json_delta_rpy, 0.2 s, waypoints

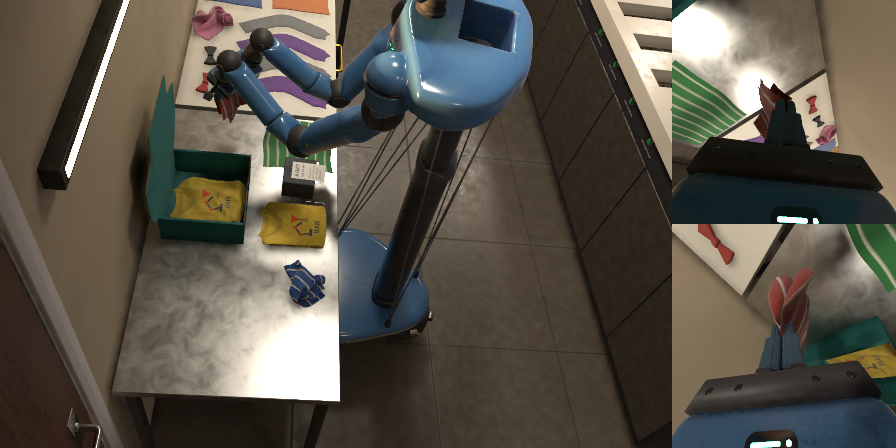R 594 -125 245, 39 -2 -92, -85 37 -37, 6. L 626 -53 241, 27 -30 -91, 86 -36 37, 2. Base. Camera 53 1448 1653, 4 -62 -79, -96 -23 13

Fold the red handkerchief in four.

{"right": {"position": {"x": -0.4, "y": -0.1, "z": -2.6}, "rotation": {"roll": 0.0, "pitch": 0.3, "yaw": 0.0}, "grip": 0.00}, "left": {"position": {"x": -1.5, "y": 0.7, "z": -5.6}, "rotation": {"roll": -3.8, "pitch": 2.1, "yaw": -1.9}, "grip": 0.00}}
